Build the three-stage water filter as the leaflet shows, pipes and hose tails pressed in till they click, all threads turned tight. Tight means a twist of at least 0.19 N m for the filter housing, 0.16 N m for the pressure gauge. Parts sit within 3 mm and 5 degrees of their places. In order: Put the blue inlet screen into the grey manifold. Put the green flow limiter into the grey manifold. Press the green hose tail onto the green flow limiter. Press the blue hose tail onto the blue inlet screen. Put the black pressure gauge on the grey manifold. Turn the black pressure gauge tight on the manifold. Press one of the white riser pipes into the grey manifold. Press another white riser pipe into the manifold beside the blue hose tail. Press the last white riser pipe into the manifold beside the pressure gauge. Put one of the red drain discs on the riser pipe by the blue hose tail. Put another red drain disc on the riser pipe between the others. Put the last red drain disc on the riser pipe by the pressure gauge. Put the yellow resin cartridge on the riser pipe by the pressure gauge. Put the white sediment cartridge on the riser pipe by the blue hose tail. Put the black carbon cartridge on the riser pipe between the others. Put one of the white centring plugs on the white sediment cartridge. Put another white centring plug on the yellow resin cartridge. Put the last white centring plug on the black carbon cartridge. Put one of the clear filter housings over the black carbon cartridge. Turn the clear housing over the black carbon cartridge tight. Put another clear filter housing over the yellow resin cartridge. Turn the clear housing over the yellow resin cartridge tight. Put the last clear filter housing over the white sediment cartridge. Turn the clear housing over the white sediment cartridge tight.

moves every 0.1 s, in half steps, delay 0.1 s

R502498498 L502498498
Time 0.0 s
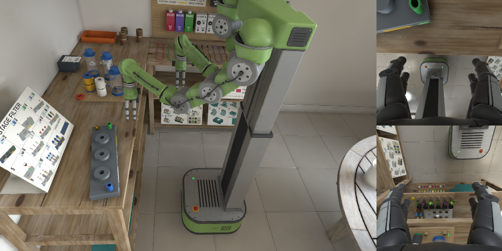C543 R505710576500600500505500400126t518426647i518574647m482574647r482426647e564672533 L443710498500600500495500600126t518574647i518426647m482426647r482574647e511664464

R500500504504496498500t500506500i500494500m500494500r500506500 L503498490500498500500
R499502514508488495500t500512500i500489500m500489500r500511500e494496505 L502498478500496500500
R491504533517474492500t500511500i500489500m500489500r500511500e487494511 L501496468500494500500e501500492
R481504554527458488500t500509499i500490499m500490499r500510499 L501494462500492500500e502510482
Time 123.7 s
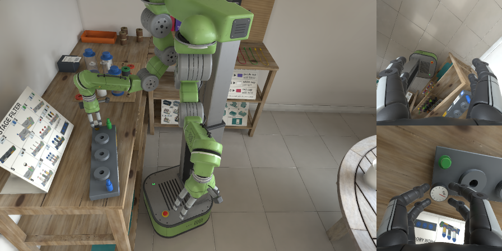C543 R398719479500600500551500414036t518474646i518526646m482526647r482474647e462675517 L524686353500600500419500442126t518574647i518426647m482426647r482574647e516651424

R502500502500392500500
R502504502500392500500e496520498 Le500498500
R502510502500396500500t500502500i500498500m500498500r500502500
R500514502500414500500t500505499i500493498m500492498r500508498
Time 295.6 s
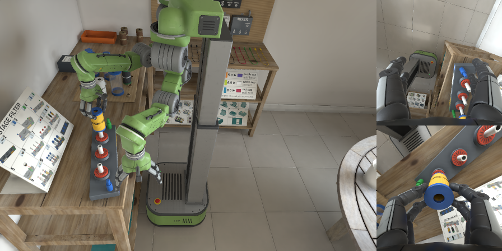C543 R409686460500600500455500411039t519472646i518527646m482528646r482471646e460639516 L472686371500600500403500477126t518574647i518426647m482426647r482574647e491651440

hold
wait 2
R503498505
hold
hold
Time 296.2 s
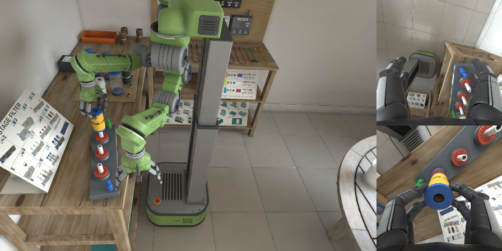C543 R409686460500600500455500411039t519472646i518527646m482528646r482471646e460639516 L472686371500600500403500477126t518574647i518426647m482426647r482574647e491651440

hold
R502506504
R503514505500498500500
R503516505
R502512504
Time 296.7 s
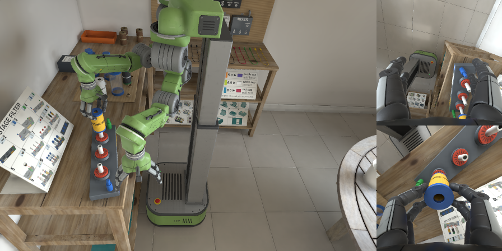C543 R409689460500600500456500410039t519472646i518527646m482528646r482471646e461640516 L472686371500600500403500477126t518574647i518426647m482426647r482574647e491651440

R504510503
R504506503t500511497i499483495m499482494r499519494
Ri499483495m499482494r499519494
Ri499483495m499483495r499519494
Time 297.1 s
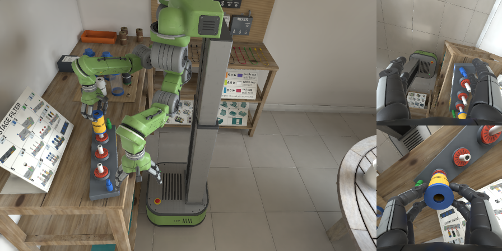C543 R409691460500600500456500410039t519472646i518527646m482527646r482471646e461642517 L472686371500600500403500477126t518574647i518426647m482426647r482574647e491651440

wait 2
R502506504
R502516504
R503526501
R503532501
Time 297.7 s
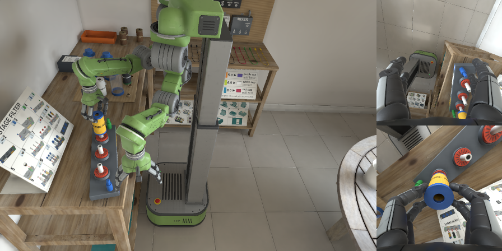C543 R409693461500600500456500410039t519472646i518527646m482527646r482471646e461643517 L472686371500600500403500477126t518574647i518426647m482426647r482574647e491651440

R504528503
R502520504
R504512503
R504506503
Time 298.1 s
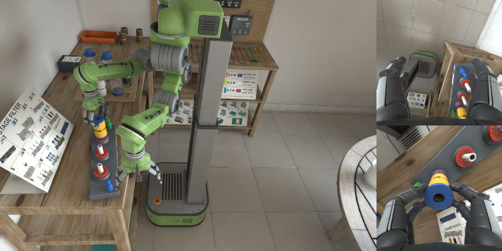C543 R409699460500600500456500410039t519472646i518527646m482527646r482471646e461646517 L472686371500600500403500477126t518574647i518426647m482426647r482574647e491651440

R504502503
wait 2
Rt500505499i499491498m499491498r499510498
Rt500499500i500499500m500499500r500501500
Ri500501500m500501500r500499500
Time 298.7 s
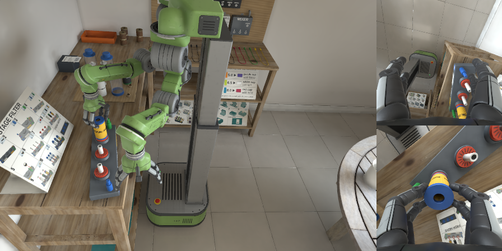C543 R409701460500600500456500410041t519471646i518528646m482529646r482470646e461646517 L472686371500600500403500477126t518574647i518426647m482426647r482574647e491651440

Rt500499500i500501500m500501500r500499500
R501500502t500498500i500502500m500502500r500498500
Rt500497500i500502500m500502500r500498500
Rt500495500i500507500m500506500r500495500
R504498503i500506500
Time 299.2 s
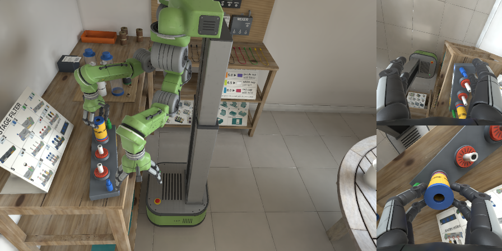C543 R409701460500600500456500410045t519469646i518530646m482531646r482468646e461646517 L472686371500600500403500477126t518574647i518426647m482426647r482574647e491651440

hold
hold
hold
hold
R501486502t499499501
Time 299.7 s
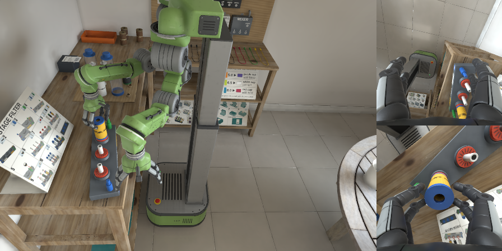C543 R409701460500600500456500410055t519465646i518536646m482536646r482464646e461646517 L472686371500600500403500477126t518574647i518426647m482426647r482574647e491651440

R500472504t499496501i500503501m500503501r500497501
R499460514t500494500i500505500m500505500r500495500
R495456528500498500500i500505500
R485464556502496499500m500503500r500497500e499494523
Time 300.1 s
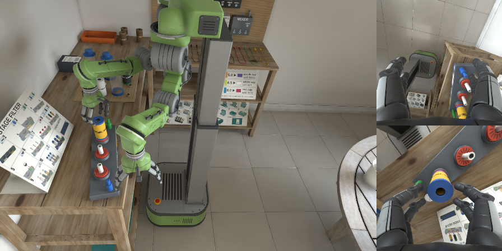C543 R409694462500600500456500410063t518460647i518539647m482539647r482461647e461644518 L472686371500600500403500477126t518574647i518426647m482426647r482574647e491651440

R475478584502494499500
R469490599501492497500
R468498604501492497500
R466506605502494499500
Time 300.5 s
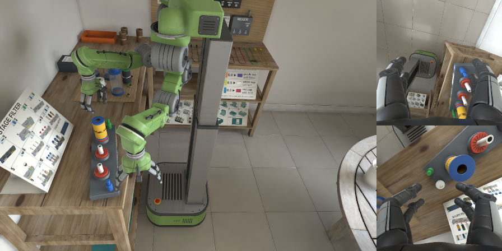C543 R402690483501600500461500408066t519459646i518541646m482541647r482459647e462644528 L472686371500600500403500477126t518574647i518426647m482426647r482574647e491651440

R464512601502494499500
R463516600502494499500
R463518600503496501500
R463518600501496502500e491526530
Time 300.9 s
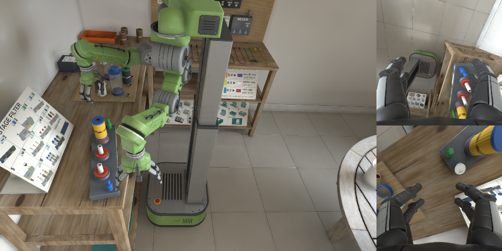C543 R394693502502600500465501406066t519459646i518541646m482541647r482459647e461646534 L472686371500600500403500477126t518574647i518426647m482426647r482574647e491651440

R463518600501496502500
R464516601501496502500
R464512601501496502500
R467512602501496502500
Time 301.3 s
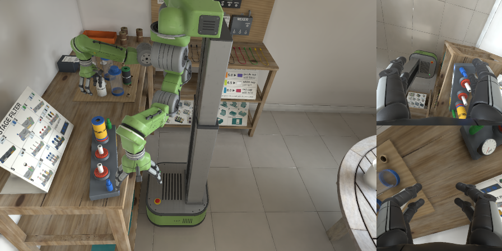C543 R384697526502600500468500405066t519459646i518541646m482541647r482459647e457651542 L472686371500600500403500477126t518574647i518426647m482426647r482574647e491651440

R468510601501496502500
R477508604501496502500
R484506604502496504500
R495504600
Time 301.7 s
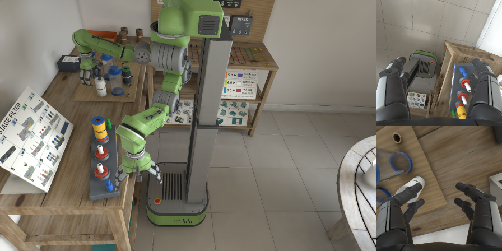C543 R378700549501600500471500404066t519459646i518541646m482541647r482459647e453653549 L472686371500600500403500477126t518574647i518426647m482426647r482574647e491651440

R507506592501498502500
R511510576
R513512557e505518518
R511510533
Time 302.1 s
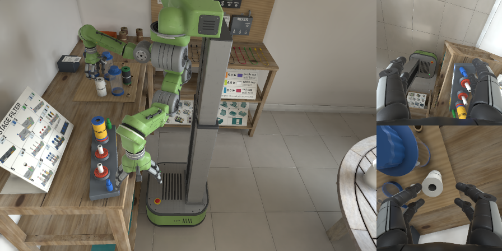C543 R379701565500600499472500404066t519459646i518541646m482541647r482459647e454654554 L472686371500600500403500477126t518574647i518426647m482426647r482574647e491651440

R505508513
R502506504
R503504501
hold
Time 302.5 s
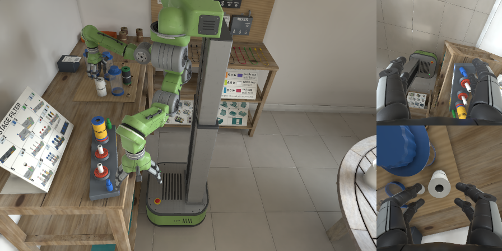C543 R380703568500600500472500404066t519459646i518541646m482541647r482459647e454657555 L472686371500600500403500477126t518574647i518426647m482426647r482574647e491651440

hold
hold
R501500502
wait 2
R503498501
hold
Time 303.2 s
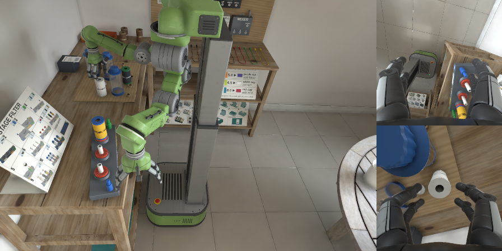C543 R380704568500600500472500404066t519459646i518541646m482541647r482459647e454657555 L472686371500600500403500477126t518574647i518426647m482426647r482574647e491651440

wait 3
R502500499
hold
hold
R503498501
hold
R503502501
R502510499
R502522499
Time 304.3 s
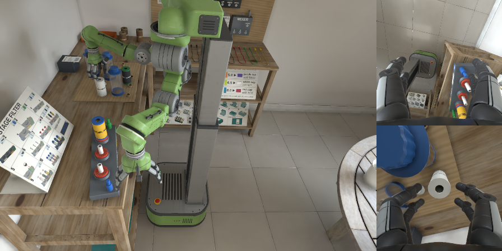C543 R380704568500600500472500404066t519459646i518541646m482541647r482459647e455657555 L472686371500600500403500477126t518574647i518426647m482426647r482574647e491651440

R503532501
R503534501
R503528501
R502520499t500502500i500497500m500497500r500503500
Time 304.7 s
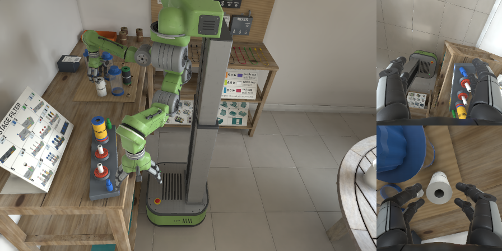C543 R380710568501600500472500404066t519459646i518541646m482541647r482459647e455660555 L472686371500600500403500477126t518574647i518426647m482426647r482574647e491651440

R503514501t500507500i500490499m500490499r500510499
R503508501t500502500i500497500m500497500r500503500
Ri500501500m500501500r500499500
hold
